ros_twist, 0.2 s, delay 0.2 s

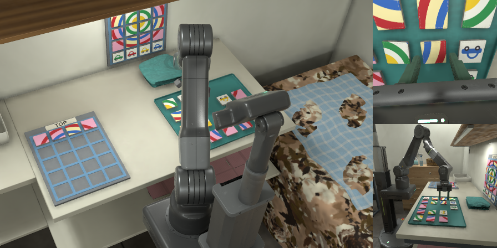R 508 -268 47, 0 0 -100, 100 9 0, 53. Base. Camera -678 526 1473, 57 -37 -74, -47 -88 7

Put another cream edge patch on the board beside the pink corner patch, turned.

twist: {linear: {x: 0.000, y: 0.006, z: 0.000}, angular: {x: 0.00, y: 0.00, z: 0.00}}
gripper: {position: 0.053}
cmd_vel: {linear: {x: 0.000, y: 0.000}, angular: {z: 0.00}}
